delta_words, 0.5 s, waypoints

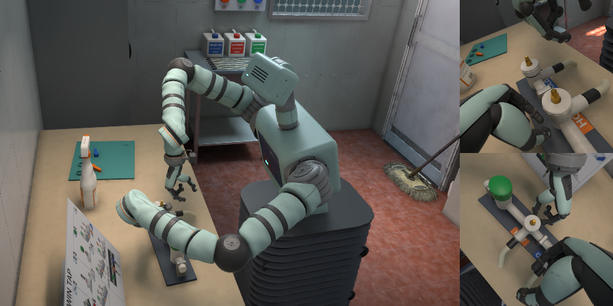R -61 826 1153, 63 75 17, -69 65 -31, 19, tips 13 17 105, 13 60 105, 5 36 62. L -137 915 1061, 44 90 0, 35 -17 -92, 2, tips 13 -28 103, 13 -49 104, 5 -36 62. Base. Camera 973, 4 50 86, 100 -8 0

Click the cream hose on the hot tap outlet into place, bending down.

R right 11 down 5 near 24 tipnear 5 ccw 32 tipleft 8 close 3t500502500i500500500m500500500 L right 0 open 5t500503501i499496501m500500501 B500500500
